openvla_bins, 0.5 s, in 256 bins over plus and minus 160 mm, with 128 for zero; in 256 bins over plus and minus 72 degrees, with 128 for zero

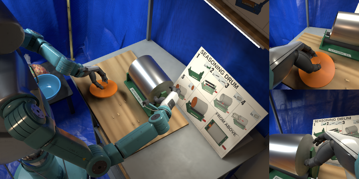R 132 17 1334, -24 -26 94, 86 -51 7, 70, tips 15 5 124, 21 89 126, 4 89 125. L -154 -25 1440, 53 75 40, -34 62 -71, 26, tips 16 -26 124, 22 -66 125, 4 -67 125. Base. Camera 1234, 1 -60 -80

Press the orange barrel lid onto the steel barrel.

128 128 128 128 128 128 185 128 128 128 128 128 128 128 128 128 146 91 127 97 114 115 28 129 124 126 128 130 127 128 129 127 128 128 128
